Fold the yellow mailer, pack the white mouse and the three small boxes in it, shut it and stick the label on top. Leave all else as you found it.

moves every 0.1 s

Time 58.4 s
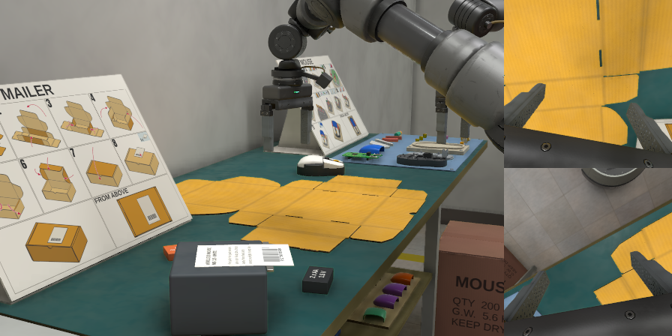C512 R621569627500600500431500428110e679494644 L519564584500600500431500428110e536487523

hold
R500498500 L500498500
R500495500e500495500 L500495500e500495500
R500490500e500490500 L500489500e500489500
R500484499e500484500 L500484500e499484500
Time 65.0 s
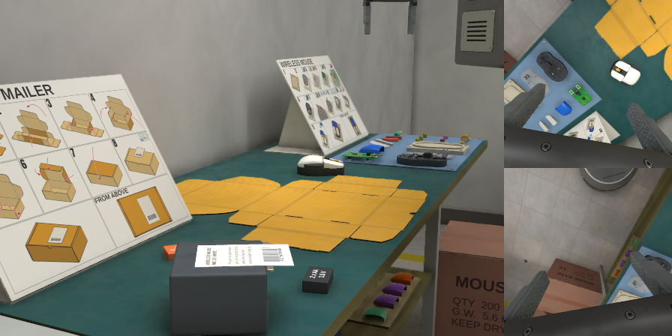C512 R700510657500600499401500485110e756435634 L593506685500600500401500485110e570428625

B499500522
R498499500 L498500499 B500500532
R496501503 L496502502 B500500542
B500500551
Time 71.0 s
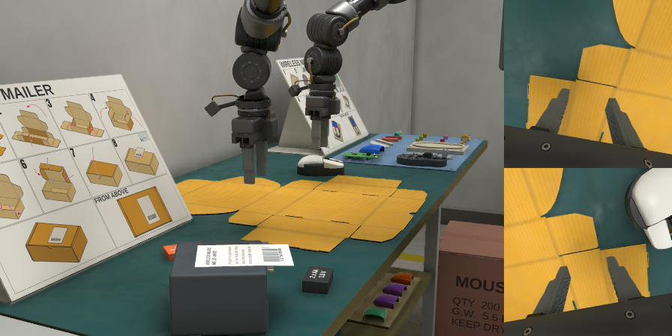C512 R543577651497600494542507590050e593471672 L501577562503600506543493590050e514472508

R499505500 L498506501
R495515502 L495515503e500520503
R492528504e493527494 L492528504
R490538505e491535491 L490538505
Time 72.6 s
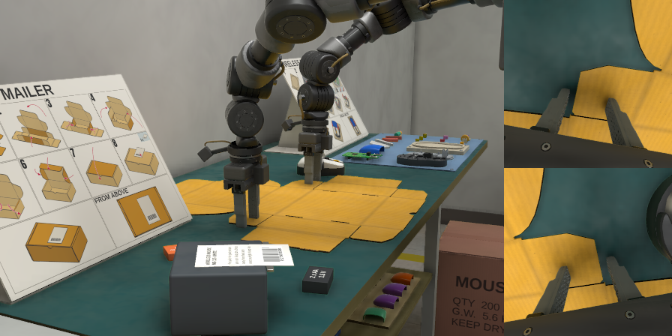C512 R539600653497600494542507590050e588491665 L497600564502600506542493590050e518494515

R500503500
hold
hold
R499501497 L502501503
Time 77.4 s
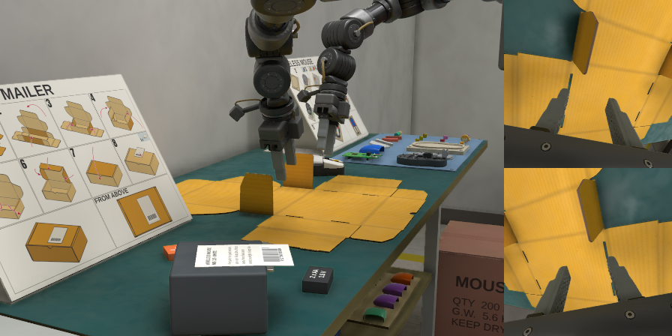C512 R547577630485594470540533585050e603481679 L519576572514594530540467585050e511484496

R560514499512500494500e510496508 L539515453488501505500e499496492
R560516495509500495500 L542516456490500504500
R559516495508500496500 L542516457491500504500
R560516495508500496500 L542516457492500504500
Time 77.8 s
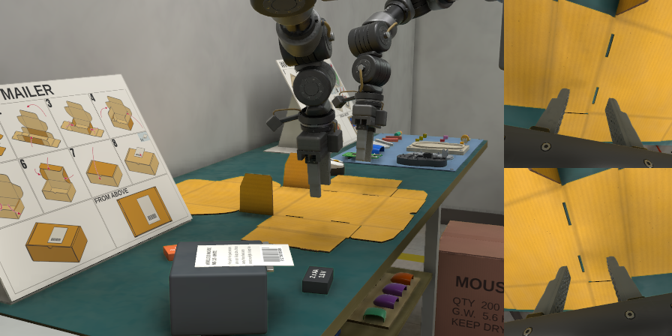C512 R571583629491598483542519589050e607481682 L536583555508598517542481589050e511484493

R560517495508500496500 L541517457492500503500
R555519494507500496500e502515499 L539519460492500503500
R550524495506500496500e500519497 L535524464493500503500
R534529497504500497500 L524529476495501502500
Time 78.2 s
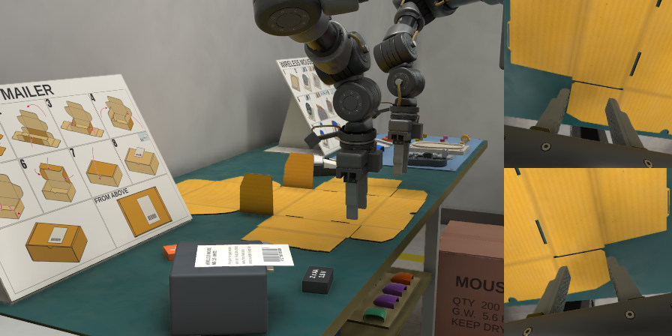C512 R592591627496600492543509590050e610487683 L550591539503600508542491590050e512491493

R519532498503499498500 L513532486
R506525499 L504524496499500500500
R501515500e504515499 L501515499e502509502
R499507500e508512502 L500507500
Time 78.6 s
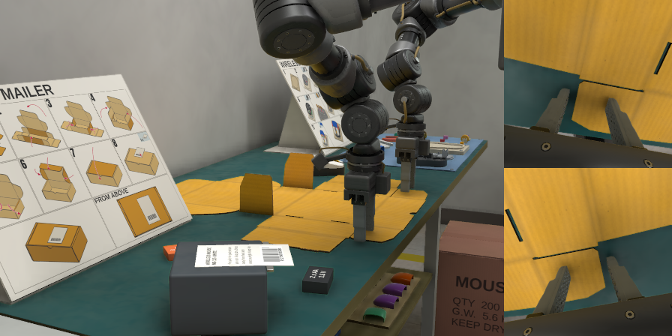C512 R594600627497600494542507590050e610496681 L552600538503600507543493590050e514499494

R500504500e507509502 L501504500
Re504505501 L501502500
hold
R500501500
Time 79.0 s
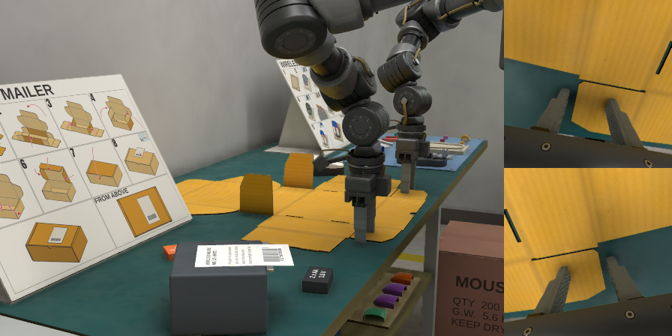C512 R595600627497600494542507590050e612499682 L553600538503600506543493590050e514499495

hold
hold
R499500497 L502500504
R498500494 L504500507
R497500491 L505500510
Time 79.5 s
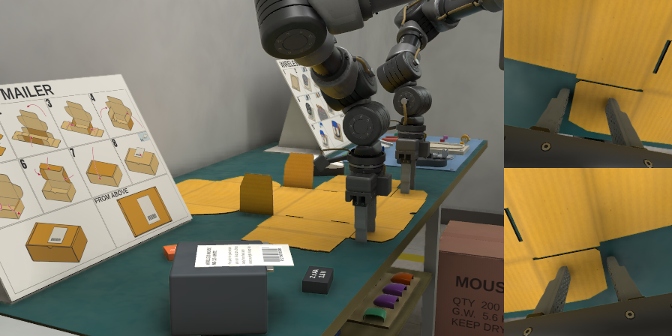C512 R594600626497600494542506590050e611499681 L553600539503600506543493590050e514499496

R496499491 L504500509
R497498494 L502498506
R497495495 L502495505
R497492495 L502491505
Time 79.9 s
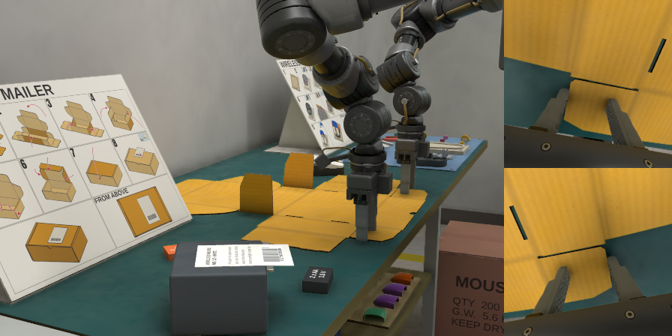C512 R594600625498600495542505590051e609499680 L554600540502600505543494590052e515499499

R497489495 L503489505
R497486494 L503486506
R496484493 L504484507
R495482491 L504482509
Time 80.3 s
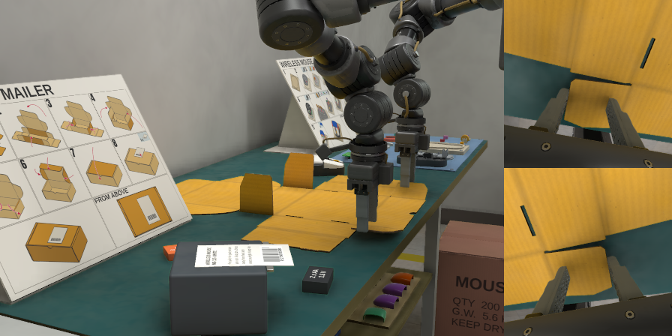C512 R594595624498600495542505590052e607495680 L554595541502600505543495590052e514495500

R494481489 L505481511
R493480486 L506480514
R492481484 L507480516
R491482482e482486489 L509482518
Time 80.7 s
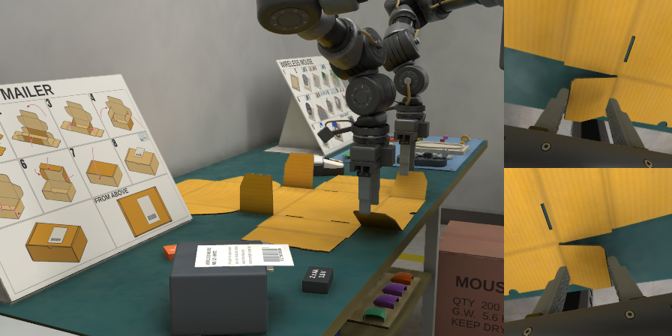C512 R592587620498600496543505590051e602490678 L556587544502600505543495590051e514489504

R490484480497500502500 L510484520503500499500
R489485478491500504500 L511485522508500496500
R489486476484500507500 L511486523515500493500
R489489476479500510500 L512489524521500490500
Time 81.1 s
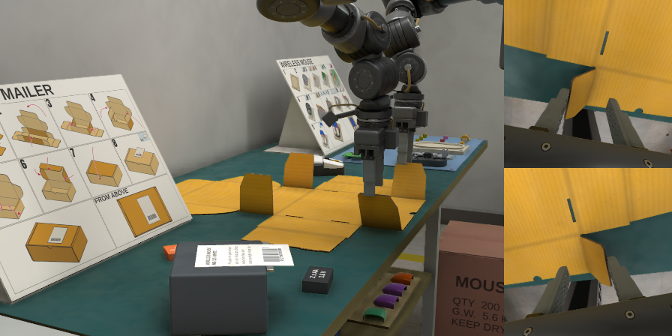C512 R589580613494599487542514590051e601486678 L559580551506599513542486590051e513486505

R489492476476500511500 L512491524524500488500e495523445
R489496477475500511500 L512496523524500488500e498531442
R489499477475501511500 L511499522524500488500
R490504479476501511500 L511504521524500488500
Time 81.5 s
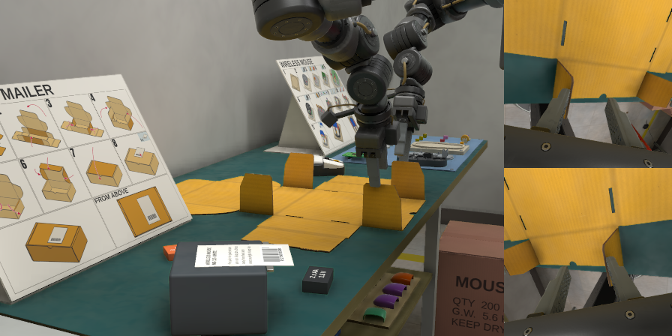C512 R584575604480589458538546580049e621493688 L563575560519589542538454580049e512495485

R491508481477500511500 L510508519523500488500
R492513484482500509500 L508513516518500491500
R491514484486501507500 L507514516513499494500
R492514485 L506514516507499497500
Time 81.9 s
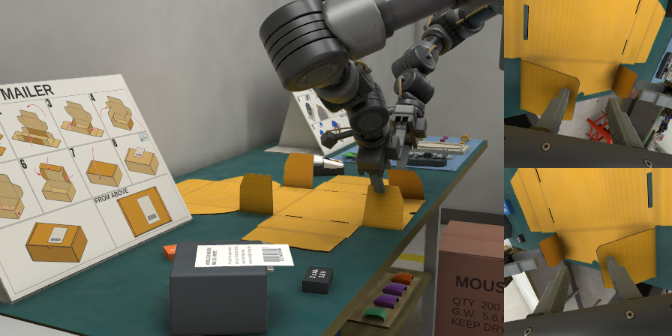C512 R581579597471573438531569566050e633504689 L567579567529573562531431566050e518511471

R494517487497500501500e491515492 L506517514503500498500
R494518488e487513491 L506518513
R495518489e489513491 L505518510
R496517491e492513492 L504517508
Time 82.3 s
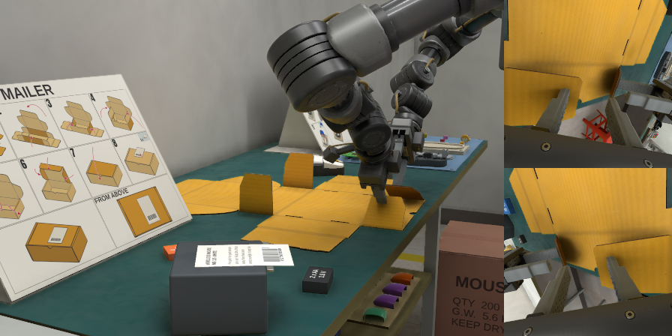C512 R578586592470571436530571564050e629510685 L569586573531571564530429564050e521518474

R497517492 L504517507
R498514495 L503515505
R499509497 L502509503
R501496502 L499495498
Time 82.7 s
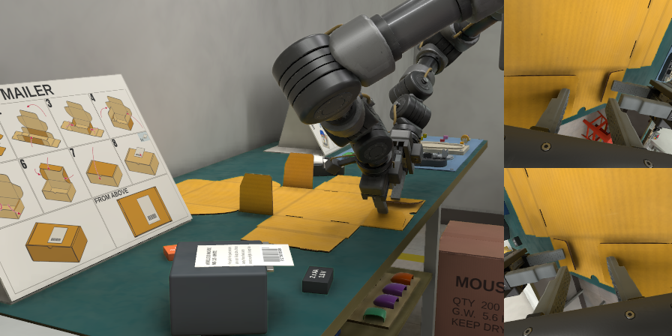C512 R577591590470571436530571564050e627514683 L570591575531571564530429564050e522522476

R503482507 L497482493
R506472514 L493472487e490477487
R509469518501500500500 L492470482498500501500e488472486
R511467521509500496500 L490466478491500504500e482458501
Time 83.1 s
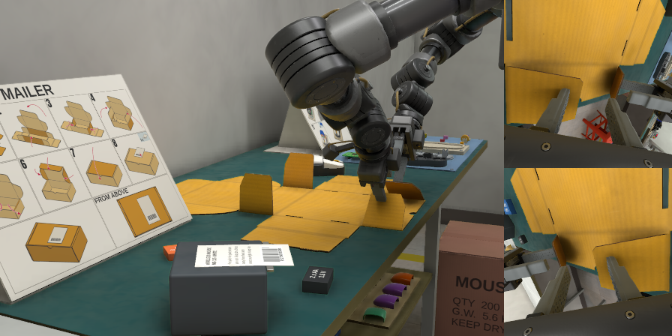C512 R580582595470571436531570564050e632507687 L568582570530571563531430564050e519514472

R510466524517500492500 L487466477483500508500e477444522
R500478532521500490500 L475478480479500510500e480442535
R489496541521500490500 L462497483479500510500e487452533
R483509551520500490500 L450509480479500510500
